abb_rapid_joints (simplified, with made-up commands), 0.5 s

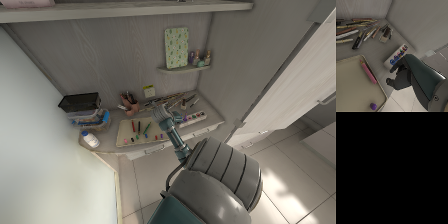R joints -2 12 23 123 -26 -114 70, 340 -426 80, 8 -1 -100, -23 -97 -1, 8, tips 15 30 124, 15 64 126, 7 43 74, -10 40 66, -22 38 59. Torso joints 686. Base. Head -53 47. Camera 100 -65 656, 41 -54 -74, -80 -60 0
MoveAbsJ [-1.5,12.4,22.6,122.9,-25.9,-113.7,70.2], v10, fine, tool0;
g_MoveTo 8.1;
Set_thumb [15.2,30.3,124.5];
Set_index [15.2,63.7,125.5];
Set_middle [6.6,43.1,73.8];
Set_ring [-9.5,40.3,65.9];
Set_little [-21.5,38.5,59.4];
Set_torso [685.6];
Set_base [0.0,0.0,0.0];
Set_head [-52.9,47.2];

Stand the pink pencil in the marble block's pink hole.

MoveAbsJ [17.5,5.5,26.3,104.4,-46.3,-115.9,58.3], v200, fine, tool0;
g_MoveTo 7.7;
Set_index [15.0,63.5,125.5];
Set_middle [6.5,43.4,73.3];
Set_ring [-9.5,40.4,66.2];
Set_little [-20.6,38.6,59.4];
Set_base [-0.1,-0.1,0.0];
